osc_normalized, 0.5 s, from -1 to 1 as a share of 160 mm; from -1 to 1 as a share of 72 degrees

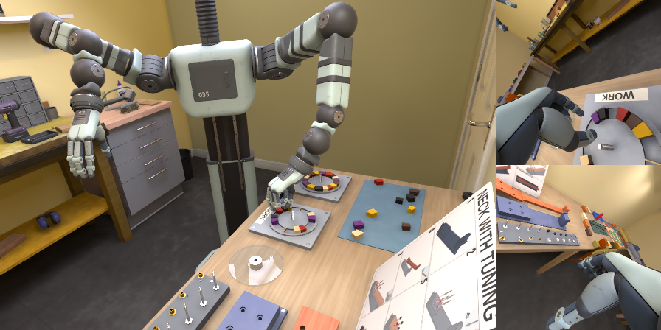R 519 -234 271, 0 0 -100, 100 0 0, 81, tips 13 -10 103, 18 89 104, 3 90 105, -11 90 102. L 440 171 63, 3 -2 -100, -27 96 -3, 15, tips 13 -20 104, 13 -59 105, 5 -36 59, -9 -34 52. Base. Camera 1124 117 526, -90 -3 -43, 1 100 -9

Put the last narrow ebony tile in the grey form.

[-0.002, 0.005, 0.002, 0.000, 0.000, 0.000, -1.00, 0.000, 0.000, 0.000, 0.000, 0.000, 0.000, 0.000, 0.000, 0.000, 0.000, 0.000, 0.000, -0.104, 0.616, 0.225, -0.004, 0.011, 0.575, 0.60, 0.000, 0.000, 0.000, 0.000, 0.000, 0.000, 0.000, 0.000, 0.000, 0.003, 0.001, 0.007, 0.000, 0.000, 0.000]
